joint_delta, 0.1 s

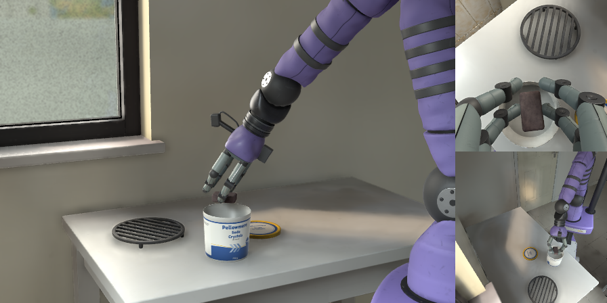R joints 5 9 -9 126 39 20 33, 531 -56 140, 50 9 -86, 18 -98 0, 19, tips 19 -17 147, 18 17 147, -18 20 147, -18 -20 147. Torso joints 431. Camera -22 1054 501, 42 -88 -22, -90 -43 1

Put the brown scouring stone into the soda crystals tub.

R500502504503506496496501i500500500m500484495r500517494
